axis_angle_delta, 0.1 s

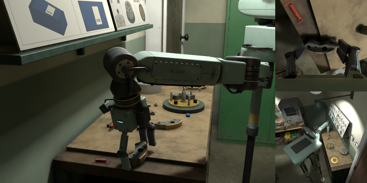R 789 267 885, -19 -11 -97, -74 -64 22, 97. Camera 994 932 1244, -28 -92 -27, -95 30 -1

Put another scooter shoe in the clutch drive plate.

position: 0.0 0.0 0.0; gripper: 8.7
